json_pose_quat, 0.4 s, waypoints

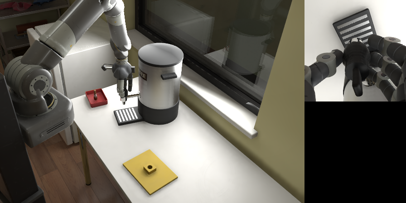R 599 140 189, 1 -1 -100, 81 59 1, 41, tips 0 -31 176, 30 28 178, 0 33 179, -30 28 178. Camera -319 -866 1163, 60 52 -61, 67 -74 3
{"arm": {"position": [0.599, 0.140, 0.189], "rotation": [0.008, 0.454, 0.891, 0.000], "gripper": 0.041, "thumb": [0.000, -0.031, 0.176], "index": [0.030, 0.028, 0.178], "middle": [0.000, 0.033, 0.179], "ring": [-0.030, 0.028, 0.178]}}

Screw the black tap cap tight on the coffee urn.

{"arm": {"position": [0.598, 0.141, 0.188], "rotation": [0.010, 0.801, 0.599, 0.004], "gripper": 0.025, "thumb": [0.000, -0.028, 0.175], "middle": [0.000, 0.028, 0.177]}}
